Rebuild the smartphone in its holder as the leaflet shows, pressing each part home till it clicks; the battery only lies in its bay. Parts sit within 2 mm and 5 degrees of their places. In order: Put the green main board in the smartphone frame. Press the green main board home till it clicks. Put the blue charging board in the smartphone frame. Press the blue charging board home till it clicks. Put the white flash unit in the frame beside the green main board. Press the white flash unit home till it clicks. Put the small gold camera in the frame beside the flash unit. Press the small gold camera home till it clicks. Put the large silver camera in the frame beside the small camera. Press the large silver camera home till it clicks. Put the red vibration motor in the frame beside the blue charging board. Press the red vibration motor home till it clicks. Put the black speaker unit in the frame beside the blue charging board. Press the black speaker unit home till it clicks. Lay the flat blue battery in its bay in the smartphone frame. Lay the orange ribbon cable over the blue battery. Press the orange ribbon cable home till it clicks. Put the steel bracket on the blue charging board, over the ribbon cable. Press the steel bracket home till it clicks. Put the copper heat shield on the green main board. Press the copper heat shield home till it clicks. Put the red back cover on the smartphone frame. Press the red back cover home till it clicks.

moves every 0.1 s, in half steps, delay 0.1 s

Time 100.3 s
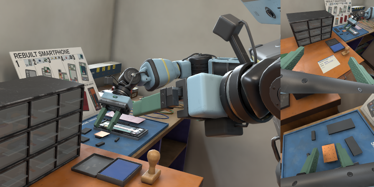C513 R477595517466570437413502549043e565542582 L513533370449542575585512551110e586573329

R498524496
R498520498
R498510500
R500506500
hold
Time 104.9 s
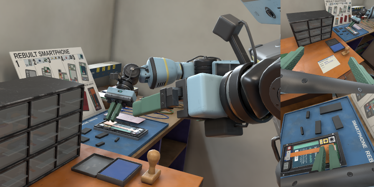C513 R481596541473570434408502540000e572545588 L513533370449542575585512551110e586573329

R500500500
hold
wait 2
R500506500
R500512500
R502518502e500500500
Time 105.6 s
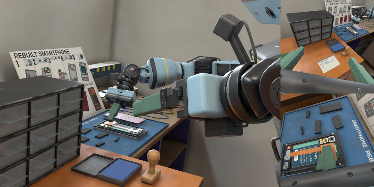C513 R481596541473570434408502540000e571545587 L513533370449542575585512551110e586573329

R504522502
R506530504
R506536504
R506538504
hold
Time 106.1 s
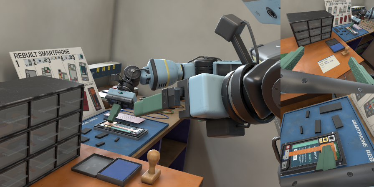C513 R481597542471568433408501540000e572545588 L513533370449542575585512551110e586573329

hold
R504518502
R506496504504502494500
R504466510504512496500
R504436518502526500540
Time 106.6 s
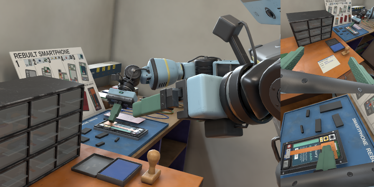C513 R482596542472569434409503542000e573545588 L513534370449542575585512551110e586573329

R510440528502540500540
R512464538502554500540
R512486544500560500540
R512496542500560500540e548456526
R512502538500554500539e532456516
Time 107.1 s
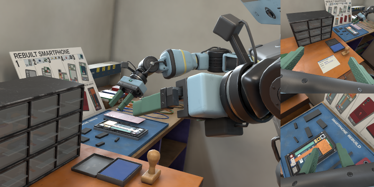C513 R485586553444571457440501580059e588532599 L513533370449542575585512551110e586573329

R512504534500550500500
R512512534500548498500e524496510
R510510536500548500500e520522508
R510514540500552500500e520538508
R512516542500556500500e510530504
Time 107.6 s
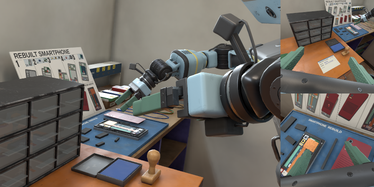C513 R488588562431571486482501598084e594533602 L513533370449542575585512551110e586573329

R514516544500560502500
R512514542500560502500
R512520540500556500500
R510522534500546500500
R510520526500536500500
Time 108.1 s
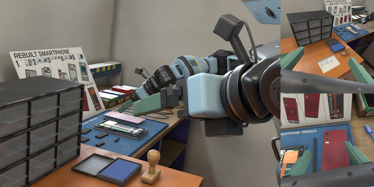C513 R492593573433571522532501595084e592538601 L513533370449542575585512551110e586573329

R506516514500522500500
R502514508502510500500
R502508504502504500500
hold
R500500498
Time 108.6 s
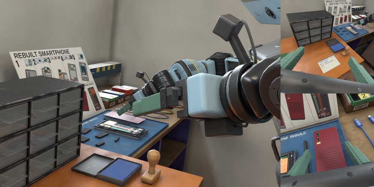C513 R493596575436570530543500590084e591540600 L513533370449542575585512551110e586573329

hold
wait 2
R500514500
R498526500e496504498
R498524500e496502498
R500512500
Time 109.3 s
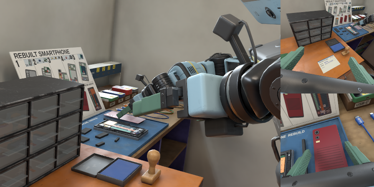C513 R492599575436570530542500591084e590540600 L513533370449542575585512551110e586573329

hold
hold
R500500500500500500488
hold
hold
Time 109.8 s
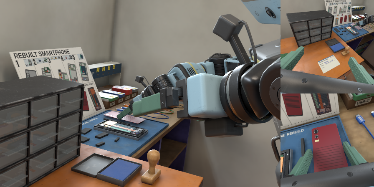C513 R493600575436570530542500591075e590541600 L513533370449542575585512551110e586573329

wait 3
R500492490
R500482476
R498478454
R496482432500498500500
R496484410500496500500e452498474
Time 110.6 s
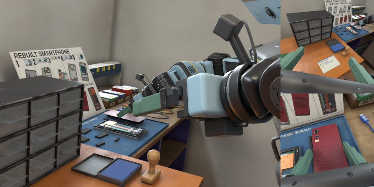C513 R492597568435570530542500591075e588540599 L513533370449542575585512551110e586573329

R496484398e442498466
R494486398500498500500e440500462
R496492406500498500500e442504458
R498498424500498500500
R498504444500498500500
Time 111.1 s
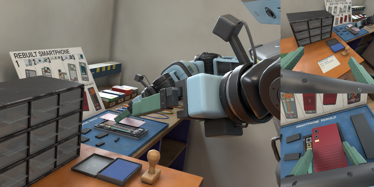C513 R491593542435570528540500592075e573541589 L513534370449542575585512551110e586573329

R498508468
R498508488
hold
R500502500
hold
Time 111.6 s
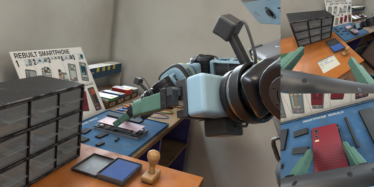C513 R491595536435570528539500592075e568542585 L513533370449542575585512551110e586573329

hold
R500506500
R502510500
R502510500
R500506500
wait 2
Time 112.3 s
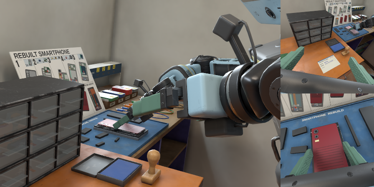C513 R491597536435570528539500592075e568543585 L513533370449542575585512551110e586573329

hold
hold
R502500500
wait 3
R500500500500500500510
R500500500500500500506
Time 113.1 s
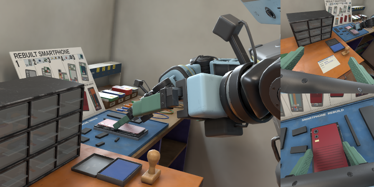C513 R492597536435570528539500592076e568544585 L513533370449542575585512551110e586573329

hold
hold
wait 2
R500494500
R500490500
hold
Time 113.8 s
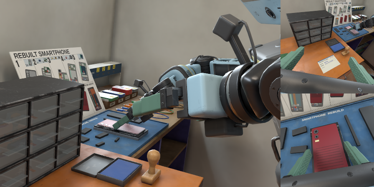C513 R492596536435570528539500592081e568543585 L513533370449542575585512551110e586573329

hold
R500500500500500500460
R500500500500500500460
R500500500500500500460
R500500500500500500460
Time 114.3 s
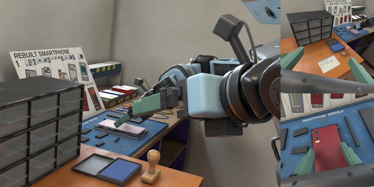C513 R492595536435570528539500592050e568543585 L513533370449542575585512551110e586573329

R500500500500500500460
R500500500500500500472
hold
hold
hold
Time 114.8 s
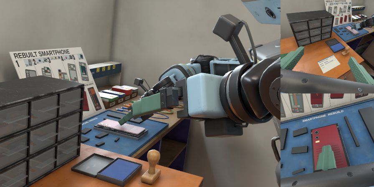C513 R492595536435570528539500592000e568543585 L513533370449542575585512551110e586573329

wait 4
R500504500
R500510500
R502518500
R502522502
R504530502
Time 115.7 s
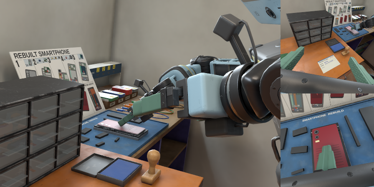C513 R491596536434569528539500592000e568544585 L513533370449542575585512551110e586573329

R506534504
R506534504
hold
hold
R504520504e500494502
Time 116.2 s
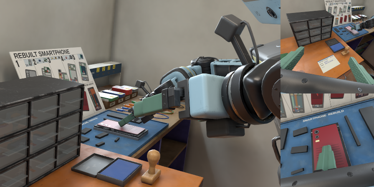C513 R492597536432568528539501592000e568545585 L513533370449542575585512551110e586573329

R504502504
R506474504498498494500
R512444500498496496540
R528428494500492498540
R544430492500488498540e526460526
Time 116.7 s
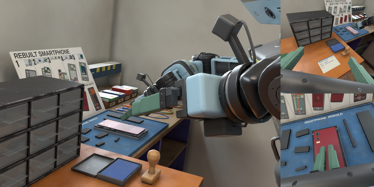C513 R495587536434570526536500593022e571539588 L513533370449542575585512551110e586573329

R554446492498484498540e534466528
R558462490498484498540e538478530
R550478490500486498540e530488522
R536488494500488498540e524490516
R518496496500494498531e512498508
